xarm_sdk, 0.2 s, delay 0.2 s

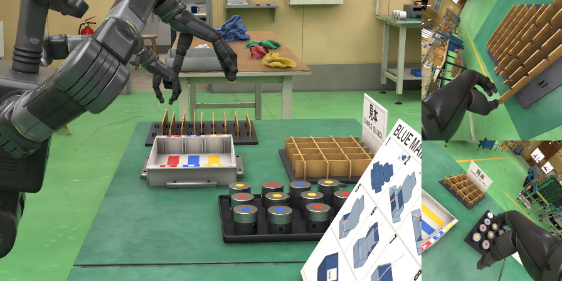R 446 -226 275, 0 0 -100, 100 0 0, 96, tips 15 -12 123, 21 106 124, 4 106 125, -13 107 122, -28 104 102. L 455 564 71, 2 23 -97, -97 22 3, 14, tips 15 -32 124, 24 -61 125, 7 -61 125, -10 -40 66, -21 -39 60. Base. Camera 233 -1532 486, 17 95 -26, 98 -18 -2
right.set_servo_cartesian([446.5, -226.2, 274.9, -179.9, 0.1, 90.0])
right.set_gripper_position(850)
right.move_thumb(15.0, -12.0, 123.1)
right.move_index(21.1, 105.6, 124.2)
right.move_middle(4.0, 106.3, 125.3)
right.move_ring(-12.5, 106.7, 121.6)
right.move_little(-28.1, 104.4, 102.2)
left.set_servo_cartesian([455.4, 564.0, 71.4, 178.4, 13.1, -103.1])
left.set_gripper_position(121)
left.move_thumb(15.1, -32.4, 124.4)
left.move_index(24.0, -61.0, 125.5)
left.move_middle(6.5, -61.1, 125.5)
left.move_ring(-9.6, -40.2, 65.8)
left.move_little(-21.2, -39.0, 59.7)
base.move(0.0, 0.0, 0.0)

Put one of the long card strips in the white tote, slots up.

right.set_servo_cartesian([447.0, -225.8, 274.6, -179.9, 0.0, 90.0])
left.set_servo_cartesian([457.2, 561.1, 64.7, 172.5, 2.3, -103.2])
left.set_gripper_position(120)
left.move_thumb(15.1, -32.5, 124.4)
left.move_index(23.2, -61.1, 125.5)
left.move_middle(6.5, -61.3, 125.6)
left.move_ring(-9.6, -40.3, 66.4)
left.move_little(-20.8, -38.7, 59.2)
base.move(-0.1, 0.0, 0.0)
